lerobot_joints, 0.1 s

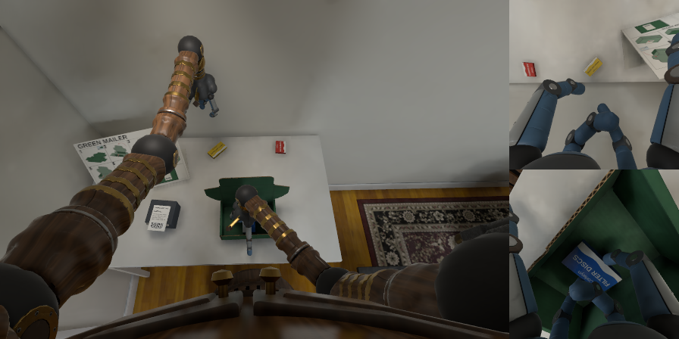R joints -33 0 -2 77 0 -77 35, 445 5 29, 0 0 -100, 100 -1 0, 107, tips 0 -152 151, 36 1 180, 0 -25 113, -37 0 180. L joints -1 47 -10 49 8 -96 -38, 851 164 331, 0 0 -100, -68 74 0, 104, tips 0 149 155, 37 1 179, 0 25 113, -23 0 179. Torso joints 713. Base. Camera 103 -3 1139, 48 -3 -88, -6 -100 0
{"right_j1.pos": -32.6, "right_j2.pos": 0.3, "right_j3.pos": -1.7, "right_j4.pos": 77.1, "right_j5.pos": 0.0, "right_j6.pos": -77.4, "right_j7.pos": 34.8, "right_grip.pos": 55, "right_thumb_x.pos": 0.0, "right_thumb_y.pos": -151.9, "right_thumb_z.pos": 151.4, "right_index_x.pos": 35.8, "right_index_y.pos": 0.9, "right_index_z.pos": 179.9, "right_middle_x.pos": 0.5, "right_middle_y.pos": -25.4, "right_middle_z.pos": 113.4, "right_ring_x.pos": -37.1, "right_ring_y.pos": 0.4, "right_ring_z.pos": 180.3, "left_j1.pos": -1.4, "left_j2.pos": 47.1, "left_j3.pos": -10.2, "left_j4.pos": 49.2, "left_j5.pos": 7.5, "left_j6.pos": -95.7, "left_j7.pos": -38.3, "left_grip.pos": 53, "left_thumb_x.pos": 0.0, "left_thumb_y.pos": 148.6, "left_thumb_z.pos": 154.5, "left_index_x.pos": 37.4, "left_index_y.pos": 0.5, "left_index_z.pos": 179.3, "left_middle_x.pos": 0.1, "left_middle_y.pos": 25.4, "left_middle_z.pos": 113.2, "left_ring_x.pos": -23.0, "left_ring_y.pos": 0.1, "left_ring_z.pos": 179.2, "t1.pos": 713.0, "forward.pos": 0.0, "left.pos": 0.0, "turn_left.pos": 0.0}

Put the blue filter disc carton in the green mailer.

{"right_j1.pos": -32.6, "right_j2.pos": 0.2, "right_j3.pos": -1.7, "right_j4.pos": 77.2, "right_j5.pos": 0.0, "right_j6.pos": -77.4, "right_j7.pos": 34.8, "right_grip.pos": 55, "right_thumb_x.pos": 0.0, "right_thumb_y.pos": -152.0, "right_thumb_z.pos": 151.2, "right_index_x.pos": 39.8, "right_index_y.pos": 0.9, "right_index_z.pos": 178.9, "right_middle_x.pos": 0.5, "right_middle_y.pos": -25.5, "right_middle_z.pos": 113.1, "right_ring_x.pos": -41.1, "right_ring_y.pos": 0.4, "right_ring_z.pos": 179.3, "left_j1.pos": -1.4, "left_j2.pos": 47.1, "left_j3.pos": -10.2, "left_j4.pos": 49.3, "left_j5.pos": 7.5, "left_j6.pos": -95.7, "left_j7.pos": -38.3, "left_grip.pos": 53, "left_thumb_x.pos": 0.0, "left_thumb_y.pos": 149.0, "left_thumb_z.pos": 154.1, "left_index_x.pos": 37.3, "left_index_y.pos": 0.6, "left_index_z.pos": 179.3, "left_middle_x.pos": 0.2, "left_middle_y.pos": 24.7, "left_middle_z.pos": 113.5, "left_ring_x.pos": -22.6, "left_ring_y.pos": 0.2, "left_ring_z.pos": 179.1, "t1.pos": 713.0, "forward.pos": 0.2, "left.pos": 0.1, "turn_left.pos": 0.0}
